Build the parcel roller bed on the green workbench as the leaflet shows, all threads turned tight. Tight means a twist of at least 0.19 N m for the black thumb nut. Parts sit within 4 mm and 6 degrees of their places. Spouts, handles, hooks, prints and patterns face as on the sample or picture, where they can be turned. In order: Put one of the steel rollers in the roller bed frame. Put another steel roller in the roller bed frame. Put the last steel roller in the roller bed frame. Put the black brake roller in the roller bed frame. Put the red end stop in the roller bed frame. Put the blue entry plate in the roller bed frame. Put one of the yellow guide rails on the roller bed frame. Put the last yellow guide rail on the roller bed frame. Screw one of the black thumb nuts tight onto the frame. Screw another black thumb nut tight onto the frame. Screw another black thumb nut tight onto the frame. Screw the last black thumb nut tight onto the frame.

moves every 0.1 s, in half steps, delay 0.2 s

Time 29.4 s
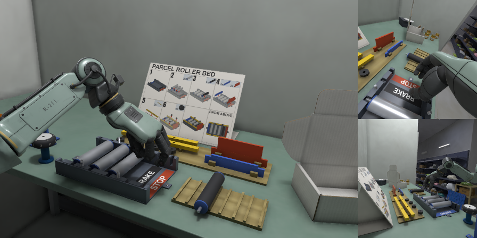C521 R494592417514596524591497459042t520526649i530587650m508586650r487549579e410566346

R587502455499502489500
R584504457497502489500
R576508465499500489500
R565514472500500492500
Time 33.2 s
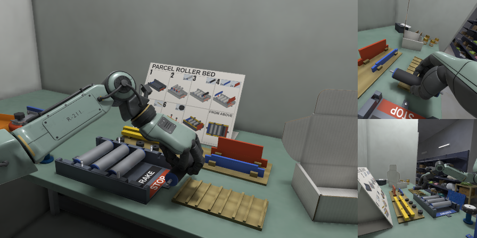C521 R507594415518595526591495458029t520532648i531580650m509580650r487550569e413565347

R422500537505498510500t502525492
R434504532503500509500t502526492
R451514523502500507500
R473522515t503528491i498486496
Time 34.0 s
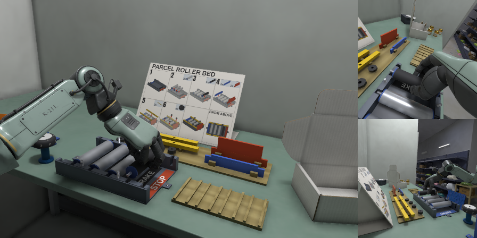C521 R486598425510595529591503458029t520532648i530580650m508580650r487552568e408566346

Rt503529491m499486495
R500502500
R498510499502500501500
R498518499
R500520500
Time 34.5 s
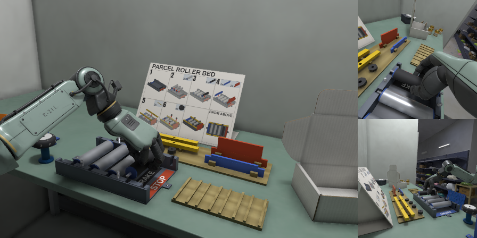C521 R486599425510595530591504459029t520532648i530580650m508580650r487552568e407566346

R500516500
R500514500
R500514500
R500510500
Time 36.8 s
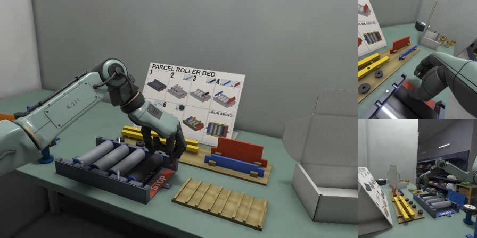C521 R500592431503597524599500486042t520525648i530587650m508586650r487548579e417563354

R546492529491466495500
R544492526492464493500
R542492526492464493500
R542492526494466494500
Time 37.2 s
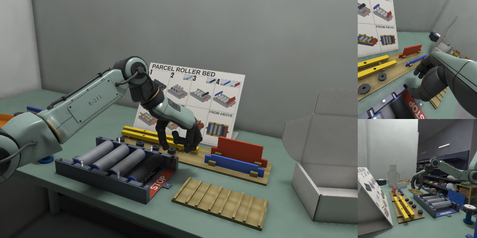C521 R510590437500599517599498513042t520525648i530587650m508586650r487548580e425560359

R544492526494466492500
R544492526494466492500
R542492526494466492500
R542492526494466492500
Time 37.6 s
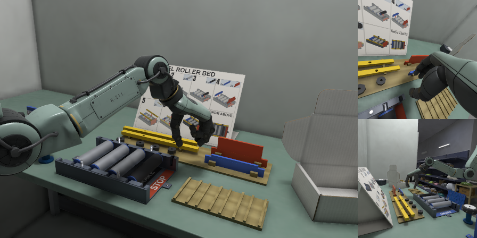C521 R520589443502599511592494539042t520525648i530587650m508586650r487548580e434555364

R542492526495464490500
R542492526497464491500
R542492526497466491500
R542492526497466491500
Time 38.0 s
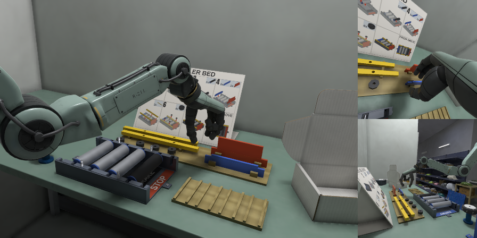C521 R529587448506600507578491563042t520525648i530587650m508586650r487548580e443549368

R543494524499466489500
R542494526499466489500
R546498527499468489500
R550502528499470491500
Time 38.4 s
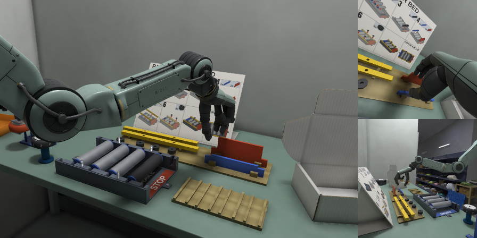C521 R539586454511599507558488581042t520525648i530587650m508586650r487548580e453541372

R541516523500480494500
R529524515
R512520508
hold
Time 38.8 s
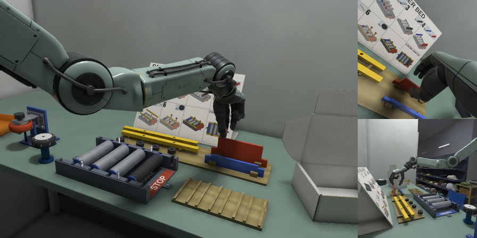C521 R549587460515598508541486590042t520525648i530587650m508586650r487548580e463530376

hold
hold
R502516501t500501500i500499500m500498500
R503530503t500505500i500495500m500495500
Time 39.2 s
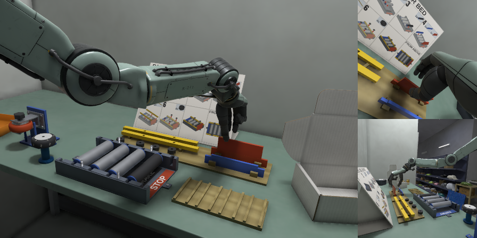C521 R550589460516598508541486590042t520525648i530587650m508586650r487548580e463529376

R503534503t500508500m500495500
R503532503t500504500i500495500m500495500
R504526501t500503500i500495500m500495500
R502520501t500503500
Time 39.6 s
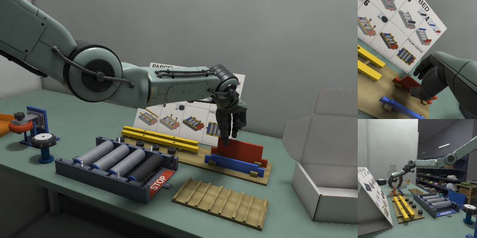C521 R550595461516598508541486590031t520531648i530582650m508581650r487548580e465526378

R502510501
Rt500505499i500497499m500497499r500500499
Rt500499500i500499500m500500499r500500501
Rt500501500m500499500r500501500
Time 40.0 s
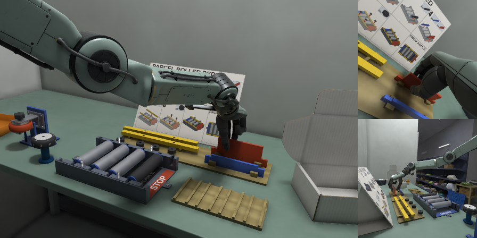C521 R551599461516598508542486590024t520534648i530578650m508577650r487548580e466523379

Rt500498501r500500501
Rt500503500i500497500m500496500
Rt500504500i500495500m500495500
Rt500505500m500495500
Rt500504500i500495500m500496500
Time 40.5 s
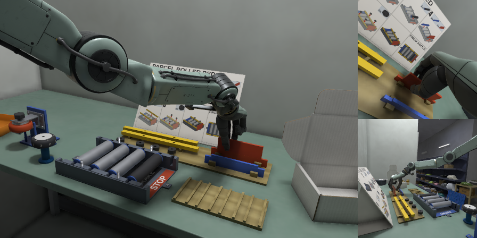C521 R551599461516598508541486590017t520537648i530574650m508573650r487548580e466523379

Rt500504500i500495500m500495500
Rt500504500i500495500m500495500
Rt499504500i500495500m500495500
Rt499501500i500495500m501500500
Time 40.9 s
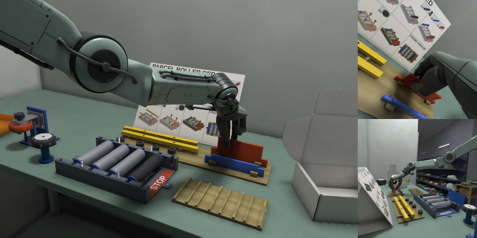C521 R551599461516598508541486590006t520542649i530568650m508567650r487548580e466523379

Rm500499500
Rt501510497i499496498m499495498r500500498
Rt502520493i498493496m499490495r500500496
R500496500t503526490i498490495m499488494
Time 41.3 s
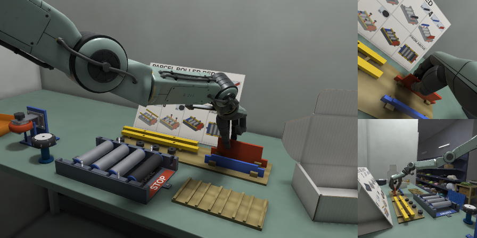C521 R551598461516598508541486590004t520542649i531565650m508566650r487548580e466523379

R498476499m499489494r500500496
R492456498i498489496r500500497
R484454491500504500500r500500497
R477462487500510500500m499488494r500500497
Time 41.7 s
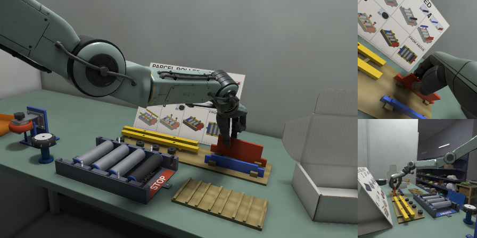C521 R550594461516598508541486590001t520544648i531565649m508565650r487548575e464527377

R474470484500514500500
R470478482500522500500r500501497
R466486481500530500500
R464492481498534499500r500501497
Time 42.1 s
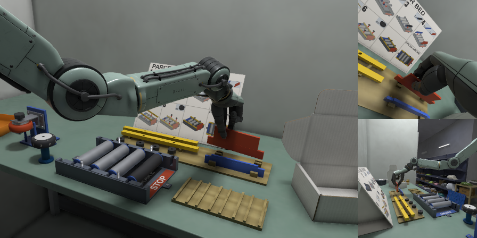C521 R545587457516598507551485585001t520544648i531565650m508565650r487549571e455538373

R462494480498536499500
R462496480499538502500m499489494r500501498
R464496481499536502500
R464496481498536499500r500502499
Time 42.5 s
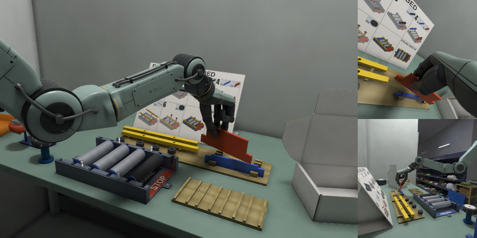C521 R537586452517598503572486568001t520544648i531565650m508565650r487550568e444547371

R464496481498536499500
R464496481498536499500
R464494481498536499500
R464496481498536499500
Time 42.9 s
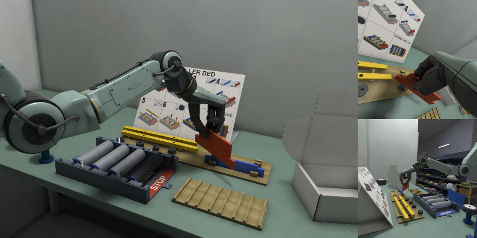C521 R529585447517598498588486546001t520544648i531565650m507565650r487552567e436551370

R464496481498536501500
R464496481498536501500
R466494481498536499500
R464496481498536499500
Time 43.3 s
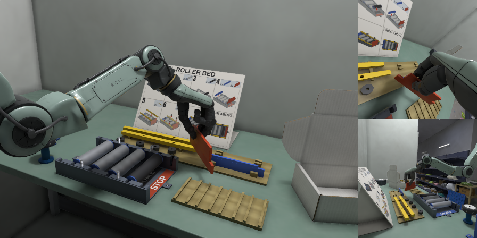C521 R521584442516599493597486520001t520544648i531565650m507565650r487552567e431553371

R464496481498536501500
R464496481498536501500
R466496481498536501500
R466498481498536501500
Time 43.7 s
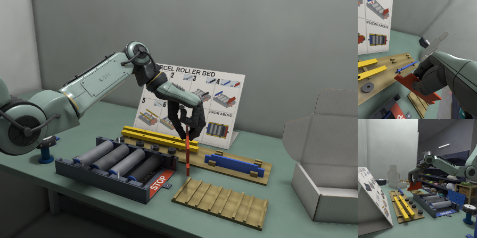C521 R513583437514598489599485493001t520544648i531565650m507565650r487552567e428553373

R464498481498536501500
R460500479498534501500
R459506477498530501500t502524491i497488495
R466516481499520502500
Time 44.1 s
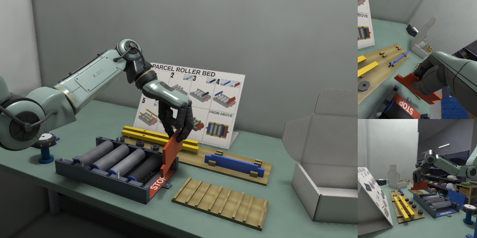C521 R505582433510599486593486467001t520544648i531565650m507565650r487552567e426553376

R478524489499508502500
R491518495
R499508498498500501500
hold
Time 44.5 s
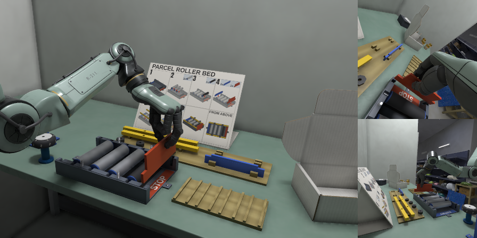C521 R500586429509599485590486459001t519544648i530565650m507565650r487552567e423554374

hold
R502500501499500504500
R502504501500498508500
R504506501500498508500
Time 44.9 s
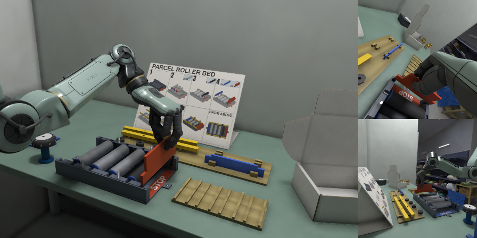C521 R500587429507599484590487459001t519544648i530565650m507565650r487552567e424554375

R504506501498498508500
R502506501
R500506500
R498504499
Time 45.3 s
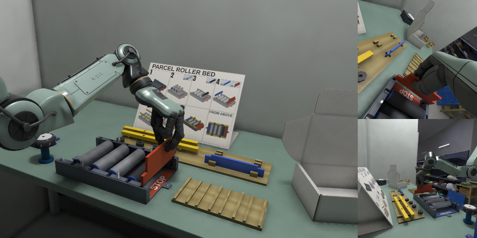C521 R500588430502599484591491460001t519544648i530565650m507565650r487552567e426553376

R500504500
R499506502
R500506500
hold
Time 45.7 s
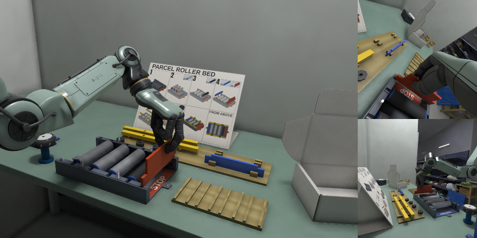C521 R500590430503599484591491460001t519544648i530565650m507565650r487552567e425553375

R500500500
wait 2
R500506500
R500512500
R498516499
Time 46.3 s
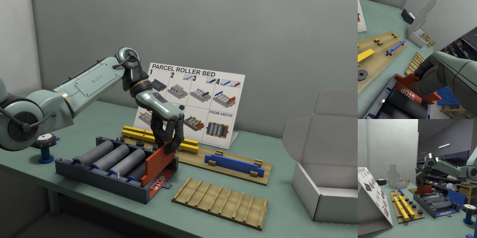C521 R500590430503599484591491460001t519544648i530565650m507565650r487552567e425553375

R498516499
R500514500
R500512500
R500508500
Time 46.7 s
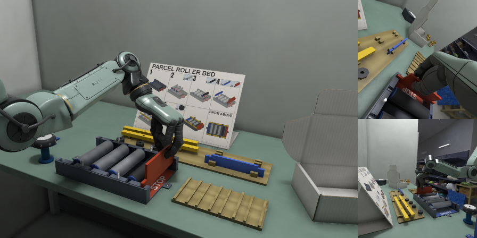C521 R500594430503599484591491460001t519544648i530565650m507565650r487552567e425553375

R500504500
hold
hold
R501500498t501518494i498491496m500492496
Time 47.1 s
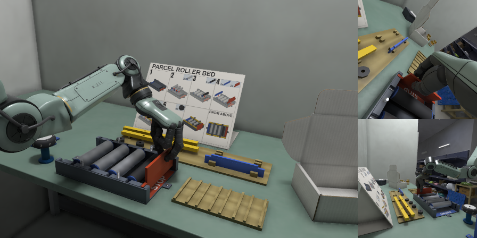C521 R500596430503599484591491460001t519544648i530565650m507565650r487552567e425553375

Rt500506498i499497499m500497499
Rt500499500i500501500m500501500
hold
Ri500501500m500501500
R499496502t500500499i500501500
R501476504t500498500i500503500m500503500
R505452510500498500500t500493500i500508500m500509499r500499503
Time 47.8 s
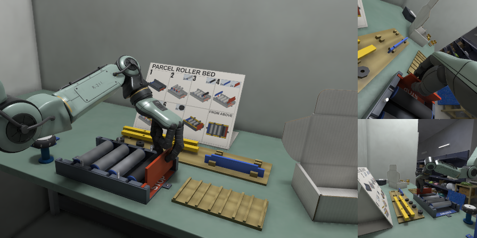C521 R500596430503599484591491460006t519542648i530567650m508567650r487552567e425553375

R521446515500490500500t500492500i500509500m500510499r500497507
R533454516499480502500t500495500m500507500r500497508
R538470514498470501500i501503500r500498508
R540484512498464501500
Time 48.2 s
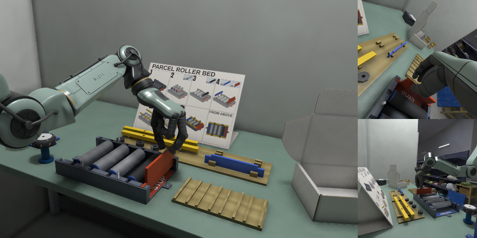C521 R503586432503599484593491465021t519535648i530575650m508576649r487549572e428551377

R541494510498462501500r500500503
R541496510500464500500
R539500510500464500500r500500501
R539500508498462499500
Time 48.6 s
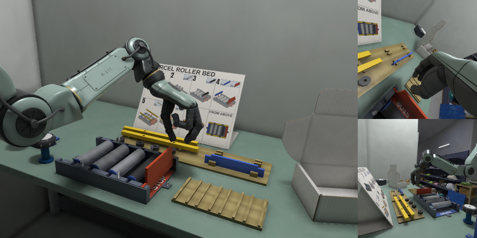C521 R512583435506598483599492491023t519534648i531577650m508577650r487548579e430551375

R541500508498462499500
R541500510501462498500
R541502510501462498500
R539502508498462499500
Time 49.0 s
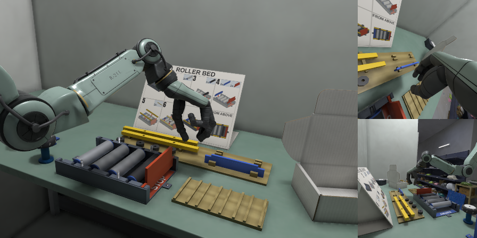C521 R521583437511598483598493520023t519534648i531577650m508577650r487548579e434551372

R539500508498462499500
R541500510501462498500
R541502508501462498500
R539502508499464498500
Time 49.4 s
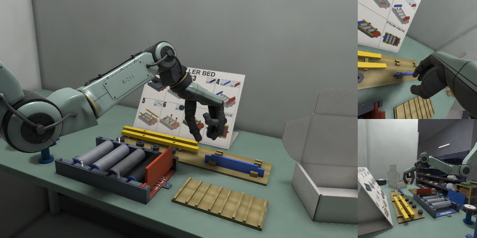C521 R530583440516598485588493547023t519535648i531577650m508577650r487548579e439550370

R539504508499464498500
R539510508500462500500
R538516505500462500500
R534522504501462498500
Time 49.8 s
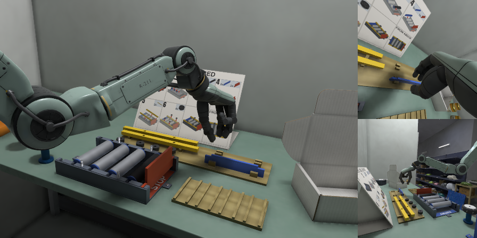C521 R539584442521597489571493570023t519535648i531577650m508577650r487548579e446547369

R530532503501462498500
R527538500501466498500
R521544498500478500500
R515546498500488500500
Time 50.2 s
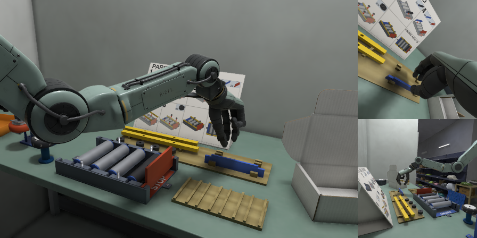C521 R547589443524597495548493587023t519535648i531577650m508577650r487548579e453542368

R509528499
hold
R498500499
hold
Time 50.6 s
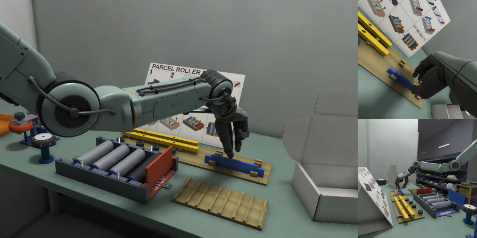C521 R550596443525597497541493591023t519535648i531577650m508577650r487548579e456540368

hold
hold
R504514501
R506526500
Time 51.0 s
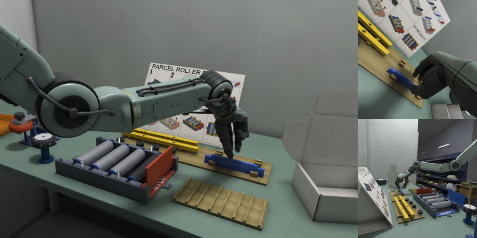C521 R550597443525597497541492591023t519535648i531577650m508577650r487548579e456541368

R509532499
R509532499
R506526500
R504520499
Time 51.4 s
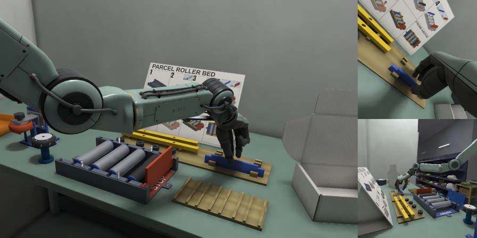C521 R552603443525597497541493591023t519535648i531577650m508577650r487548579e458539369

R502510499
hold
R500500500
hold
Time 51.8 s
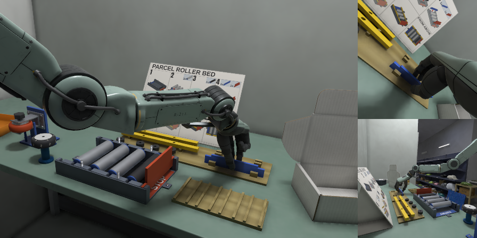C521 R552606443525597497541492591023t519535648i531577650m508577650r487548579e459538369

Rt500501500i500499500m500499500
Rt500504500i500495500m500495500
hold
Rt500504500i500495500m500495500
Rt500503500i500495500m500495500
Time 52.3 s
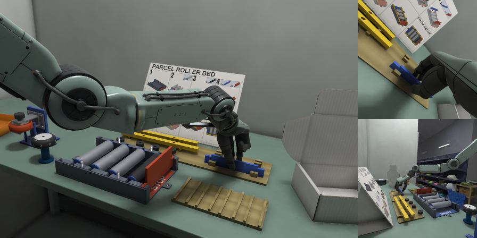C521 R552606443525597497541492591018t519537648i531574650m508574650r487548579e459538369

Rt500503500i500495500m500495500
Rt500503500i500495500m500495500
Rt500503500i500495500m500495500
Rt500504500i500494500m500495500
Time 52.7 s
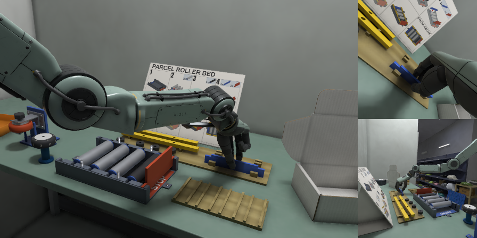C521 R552606443525597497541492591008t520541648i531568650m508568650r487548579e459538369

Rt500503499i499498499m500498499
Rt501513496i498494497m500495496r500501498
Rt502522492i497490495m499491494r500500496
R500496500t503524491i497488495m499489494
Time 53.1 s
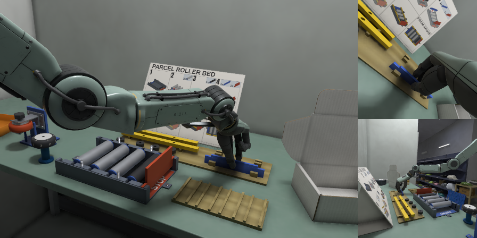C521 R552606443525597497541492591004t519542649i531565650m508566650r487548579e459538369

R500474500i497488495r500500497
R498452499r500500497
R487428500500496500500r500500497
R470418501500488500500r500501497
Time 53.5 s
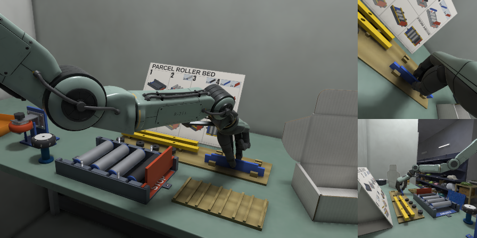C521 R552602443525597497541492591002t519544648i530565650m508565649r487549575e458539369

R446434504500478500500r500501497
R424464504499470502500
R413484505499466502500r500501497
R412496507499464502500
